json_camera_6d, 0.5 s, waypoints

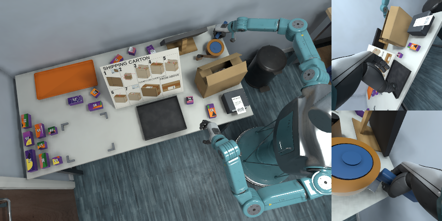R 338 -472 1619, 1 30 96, -83 -53 17, 0, tips 16 46 119, 20 53 123, 5 50 121. L 179 112 1170, -36 29 89, 4 95 -30, 48, tips 16 -15 124, 21 -78 126, 4 -78 125. Base. Camera 2226, -1 -30 -96
{"right": {"position": [0.338, -0.472, 1.619], "rotation": [-0.560, 0.793, -0.239, -0.828, -0.533, 0.174], "gripper": 0.000, "thumb": [0.016, 0.046, 0.119], "index": [0.020, 0.053, 0.123], "middle": [0.005, 0.050, 0.121]}, "left": {"position": [0.179, 0.112, 1.170], "rotation": [0.932, 0.076, 0.355, 0.035, 0.954, -0.297], "gripper": 0.048, "thumb": [0.016, -0.015, 0.124], "index": [0.021, -0.078, 0.126], "middle": [0.004, -0.078, 0.125]}, "base": [0.000, 0.000, 0.000]}

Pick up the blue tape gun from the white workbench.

{"right": {"position": [0.343, -0.472, 1.617], "rotation": [-0.561, 0.811, -0.166, -0.801, -0.480, 0.359], "gripper": 0.000, "thumb": [0.020, 0.073, 0.105], "index": [0.019, 0.031, 0.112], "middle": [0.005, 0.044, 0.119]}, "left": {"position": [0.179, 0.112, 1.170], "rotation": [0.932, 0.076, 0.356, 0.035, 0.954, -0.297], "gripper": 0.048, "thumb": [0.015, -0.014, 0.124], "index": [0.021, -0.078, 0.126], "middle": [0.004, -0.079, 0.125]}, "base": [0.000, 0.000, 0.000]}
